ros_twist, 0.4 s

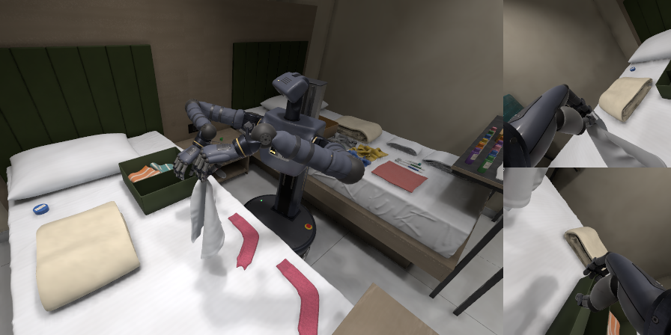R 512 -252 783, 18 -15 -97, 98 6 17, 40, tips 15 19 124, 21 74 126, 4 74 125, -12 75 122, -28 77 109. L 657 27 1002, 30 -28 -91, -68 61 -41, 0, tips 16 -38 125, 22 -53 126, 4 -50 126, -13 -47 121, -28 -49 109. Base. Camera 1055 478 1437, -68 -47 -56, -60 79 7

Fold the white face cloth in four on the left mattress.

right_twist: {linear: {x: 0.000, y: 0.000, z: 0.000}, angular: {x: 0.00, y: 0.00, z: 0.00}}
right_gripper: {position: 0.041}
right_thumb: {thumb_x: 0.000, thumb_y: 0.000, thumb_z: 0.000}
right_index: {index_x: 0.000, index_y: 0.000, index_z: 0.000}
right_middle: {middle_x: 0.000, middle_y: 0.000, middle_z: 0.000}
right_ring: {ring_x: 0.000, ring_y: 0.000, ring_z: 0.000}
right_little: {little_x: 0.000, little_y: 0.000, little_z: 0.000}
left_twist: {linear: {x: 0.000, y: 0.000, z: 0.000}, angular: {x: 0.00, y: 0.00, z: 0.00}}
left_gripper: {position: 0.000}
left_thumb: {thumb_x: 0.000, thumb_y: 0.000, thumb_z: 0.000}
left_index: {index_x: 0.000, index_y: 0.000, index_z: 0.000}
left_middle: {middle_x: 0.000, middle_y: 0.000, middle_z: 0.000}
left_ring: {ring_x: 0.000, ring_y: 0.000, ring_z: 0.000}
left_little: {little_x: 0.000, little_y: 0.000, little_z: 0.000}
cmd_vel: {linear: {x: 0.000, y: 0.000}, angular: {z: 0.000}}
